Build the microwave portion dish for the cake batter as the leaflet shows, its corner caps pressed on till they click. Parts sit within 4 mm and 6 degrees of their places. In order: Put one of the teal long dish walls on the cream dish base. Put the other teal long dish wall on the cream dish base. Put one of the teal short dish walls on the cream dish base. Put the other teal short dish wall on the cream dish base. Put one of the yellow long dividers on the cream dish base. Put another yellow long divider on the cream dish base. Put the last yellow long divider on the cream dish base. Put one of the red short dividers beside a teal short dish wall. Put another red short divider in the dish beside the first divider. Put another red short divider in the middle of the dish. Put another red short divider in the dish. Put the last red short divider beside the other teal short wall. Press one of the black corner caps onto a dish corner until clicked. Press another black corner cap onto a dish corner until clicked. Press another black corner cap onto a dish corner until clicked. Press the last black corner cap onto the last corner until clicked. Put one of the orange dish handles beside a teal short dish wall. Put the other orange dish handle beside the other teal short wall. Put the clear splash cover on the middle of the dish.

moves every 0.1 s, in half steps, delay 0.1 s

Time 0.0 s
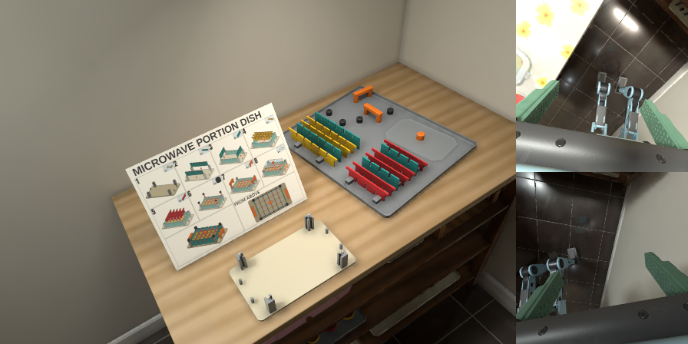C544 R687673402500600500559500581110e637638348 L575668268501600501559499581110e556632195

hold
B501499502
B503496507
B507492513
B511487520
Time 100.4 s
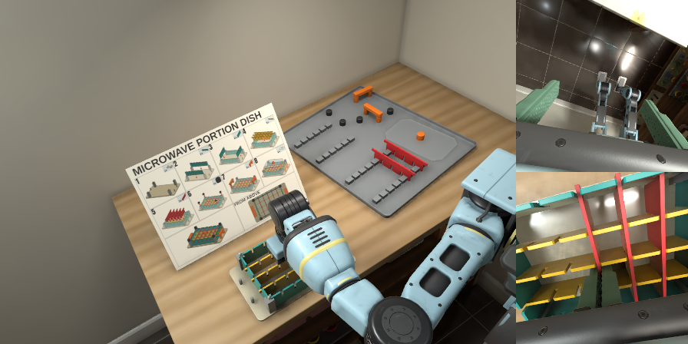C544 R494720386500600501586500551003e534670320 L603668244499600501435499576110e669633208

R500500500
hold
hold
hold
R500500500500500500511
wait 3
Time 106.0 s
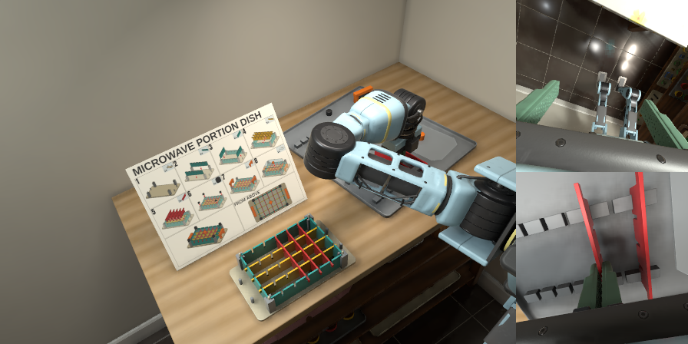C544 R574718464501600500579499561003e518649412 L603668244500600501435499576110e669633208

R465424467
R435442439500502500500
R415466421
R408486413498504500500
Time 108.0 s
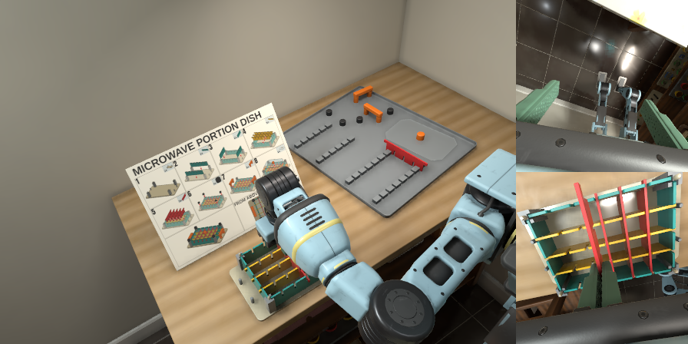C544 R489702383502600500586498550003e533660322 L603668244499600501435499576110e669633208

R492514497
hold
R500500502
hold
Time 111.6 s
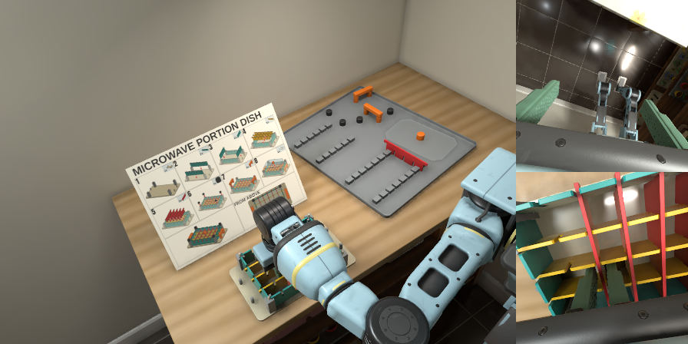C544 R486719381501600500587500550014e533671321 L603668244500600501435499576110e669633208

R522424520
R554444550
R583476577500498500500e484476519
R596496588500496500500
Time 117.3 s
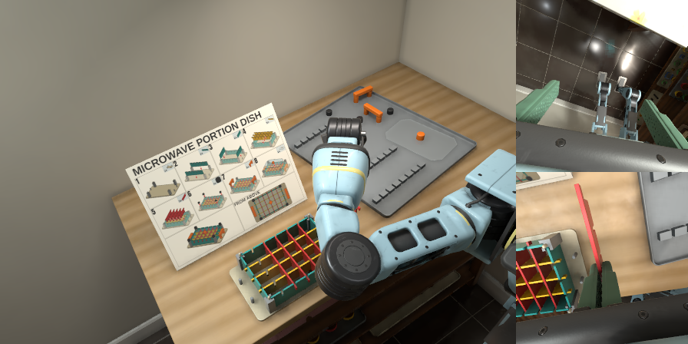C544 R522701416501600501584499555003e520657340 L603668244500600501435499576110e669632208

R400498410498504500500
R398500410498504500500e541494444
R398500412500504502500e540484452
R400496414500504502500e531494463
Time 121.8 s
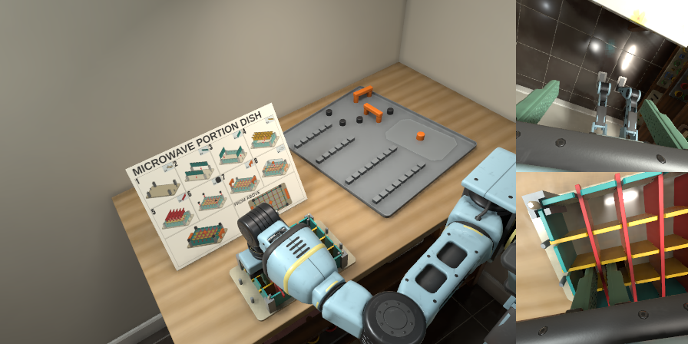C544 R479719377501600500586499550014e532669322 L603668244500600501435499576110e669633208

R511426515500500500518
R532442551500502500500
R556472590500504500500e476480528
R567492607500510498500e469482539
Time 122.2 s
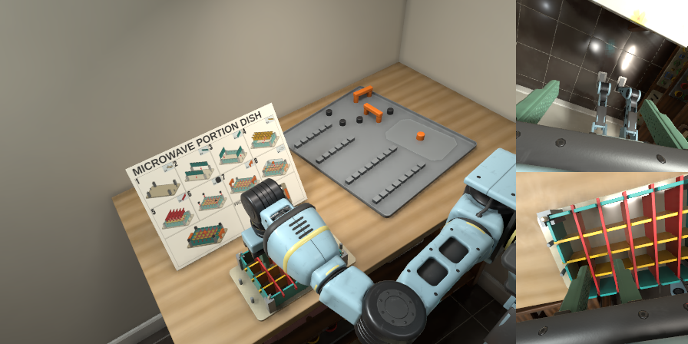C544 R485706388500600500587500549032e529662326 L603668244500600501435499576110e669633208

R567498609500514498500
R568500611500516500500
R570500611502516500500
R567500609502516500500
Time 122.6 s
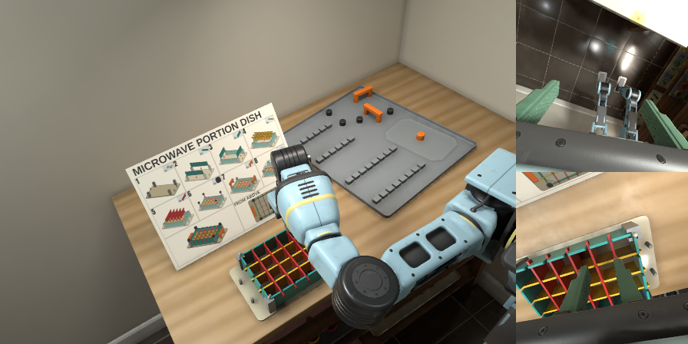C544 R498706409500600500591500541032e523660335 L603668244500600501435499576110e669632208

R568500611500518500500
R564502611500518500500e462486596
R560502615502518500500e467486605
R554500614502518498500
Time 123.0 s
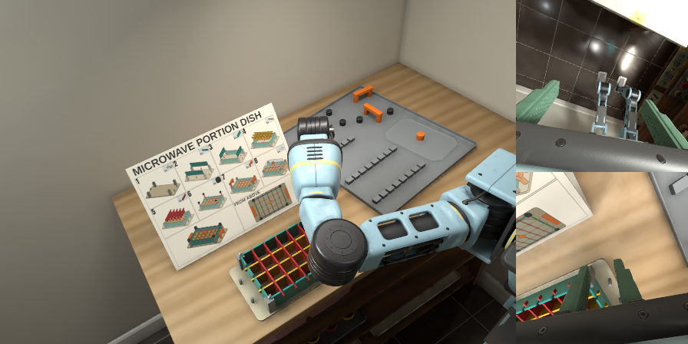C544 R513706433500600500596500528032e514658354 L603668244499600501435499576110e669632208

R554500618500518498500
R550500618500516500500
R548500620502518500500
R544500621502518500500
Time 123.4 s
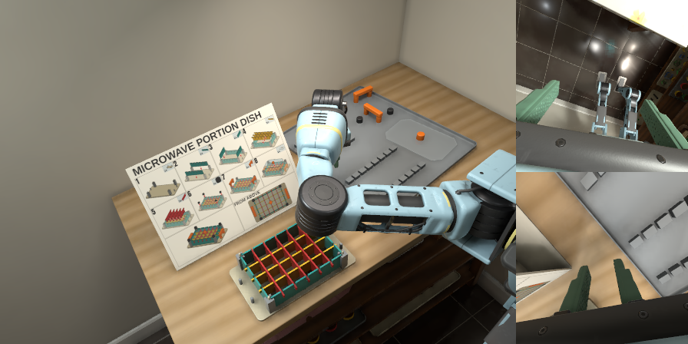C544 R524706458501600499599500515032e510656380 L603668244499600501435499576110e669633208

R540500623502518500500
R536500623502518500500
R534500624502518502500
R532500624502516502500
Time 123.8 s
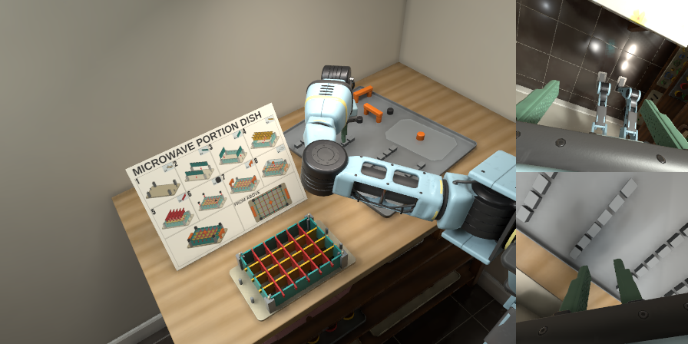C544 R534705488501600500600499500032e517658414 L603668244499600501435499576110e669633208

R530500624500516502500
R528504618502514500500
R527506610502512500500
R522518598502508502500
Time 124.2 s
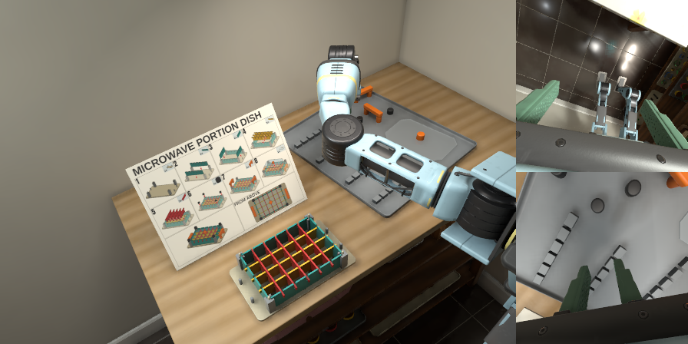C544 R540706511501600500600499491032e528661433 L603668244499600501435499576110e669633208

R519536587502506502500
R511542557
R504536526
R495520506
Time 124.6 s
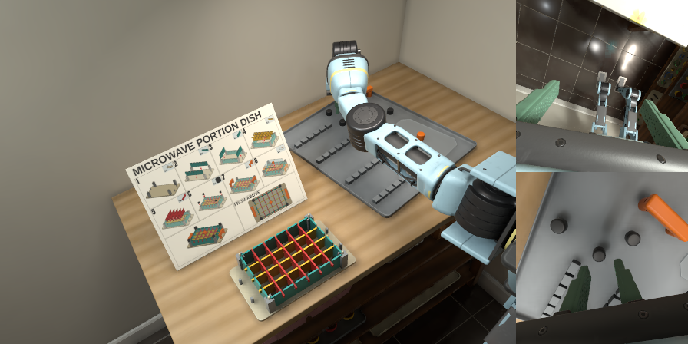C544 R544713527501600500599499487032e546667450 L603668244499600501435499576110e669633208

hold
R498500500500500500500
hold
hold
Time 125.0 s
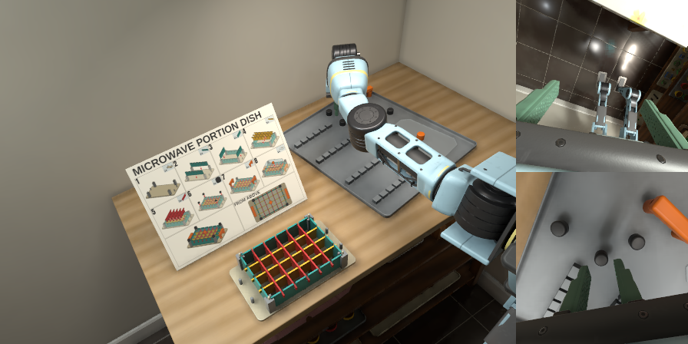C544 R544715527500600500599500487032e547668450 L603668244500600501435499576110e669632208

hold
R498512500
R498524500
R498534500498500500500
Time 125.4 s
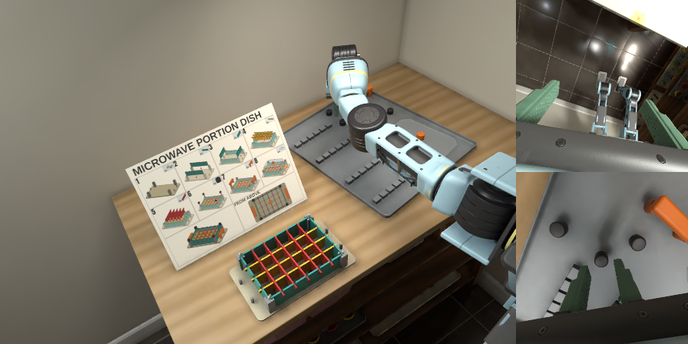C544 R544716527500600500599500487032e547668450 L603668244500600501435499576110e669632208

R498536500
R500532500
R500522500
R500512500
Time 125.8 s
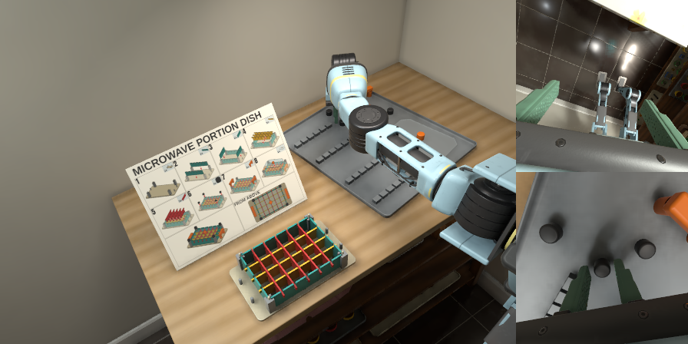C544 R543723527500600500599500487032e547669450 L603668244500600501435499576110e669632208

R500506500
hold
hold
R500500500500500500468
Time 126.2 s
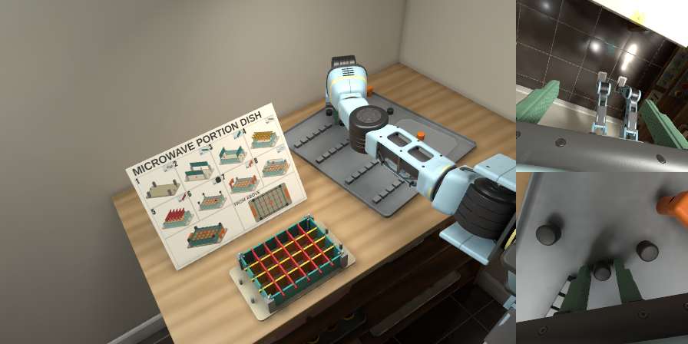C544 R543725527500600500599500487032e547670450 L603668244500600501435499576110e669632208

hold
hold
hold
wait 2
R500486500
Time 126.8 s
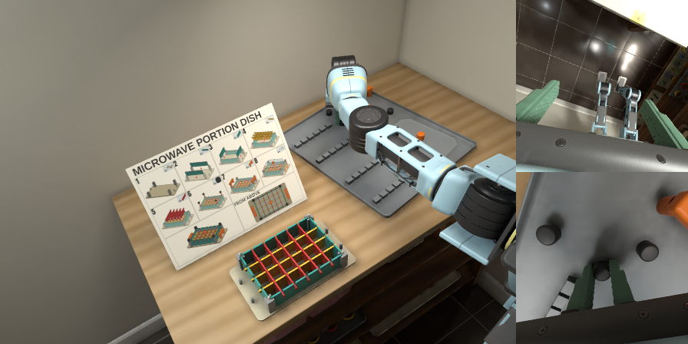C544 R543725527500600500599500487021e547670450 L603668244500600501435499576110e669632208

R500468498
R499442488
R496424474
R490430449
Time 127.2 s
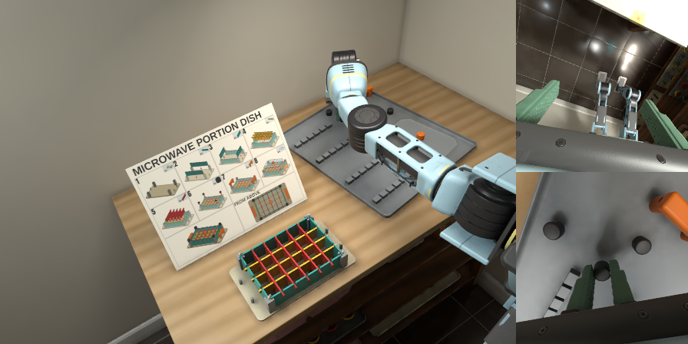C544 R543718526500600500599500487021e546668449 L603668244500600501435499576110e669632208

R488450427500500500500
R484464409
R485476393e419458400
R484486379
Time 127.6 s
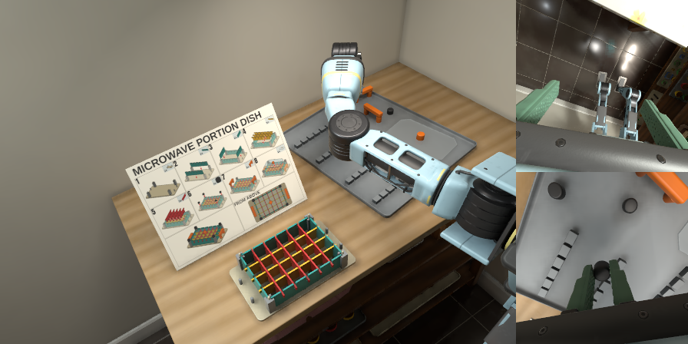C544 R541706512500600501599501487021e531662436 L603668244500600501435499576110e669632208

R483492373
R481498371
R481500371
R481500371
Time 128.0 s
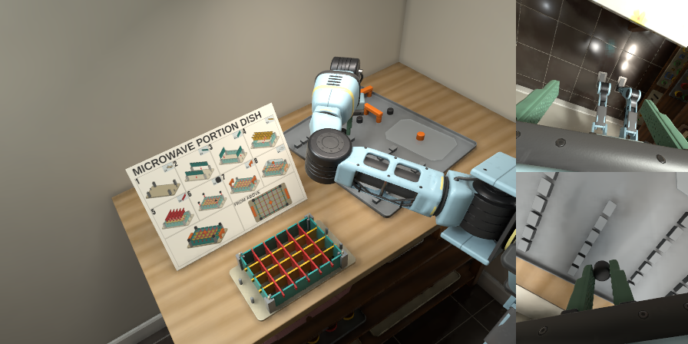C544 R537704485500600501599500487021e516655411 L603668244500600501435499576110e669633208

R481502369498500500500
R481502369
R481500369
R481500369e507504365
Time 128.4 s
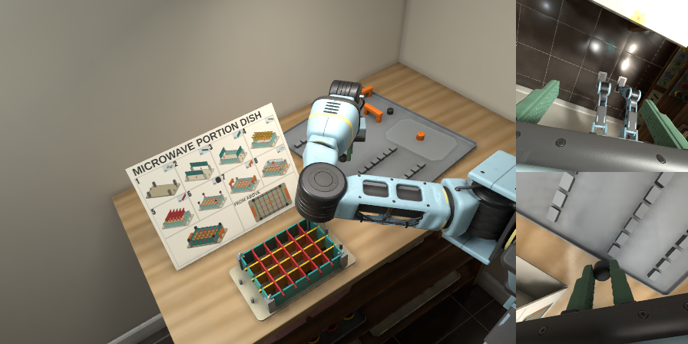C544 R533704454500600500599500487021e510655377 L603668244500600501435499576110e669633208

R481500371e517508362
R481500371e531516363
R479502369e546516358
R479500369e561518360
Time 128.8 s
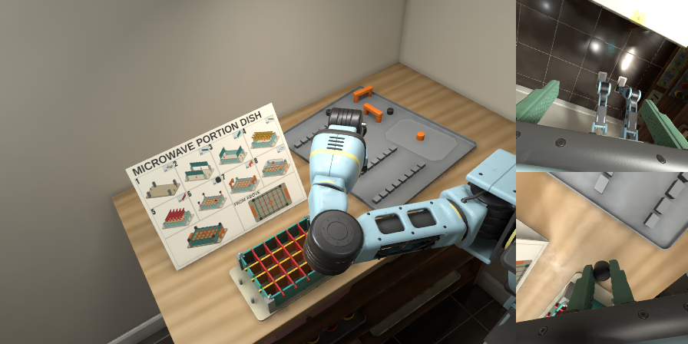C544 R529704426500600500599500487021e516658347 L603668244500600501435499576110e669633208

R481500371e573522369
R483500375
R485498389
R486502407
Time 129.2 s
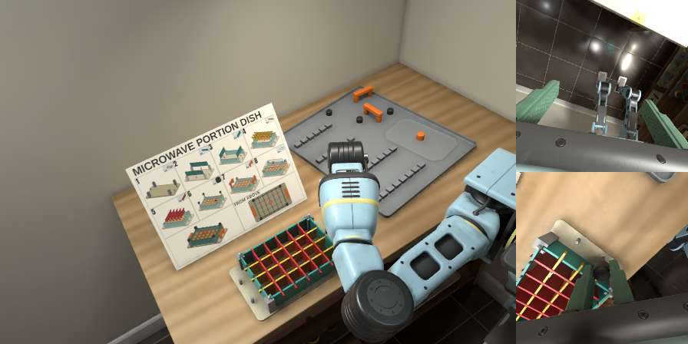C544 R525704402500600500599500487021e529662326 L603668244500600501435499576110e669632208

R491510441
R495514470
R497510490
hold
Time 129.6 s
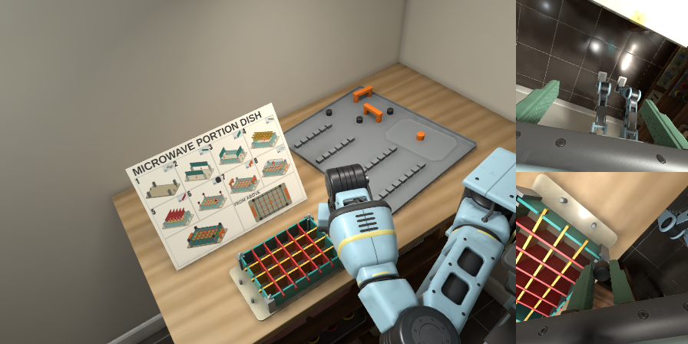C544 R523706388501600500599499487021e541667314 L603668244500600501435499576110e669632208

hold
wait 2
R500504502
R500510504
R500512502
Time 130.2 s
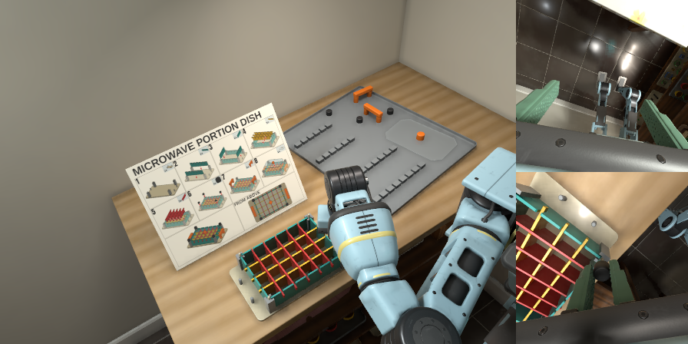C544 R523707387501600500599499487021e541667314 L603668244500600501435499576110e669632208

R500512500
R500512500
R500512500
R500512500
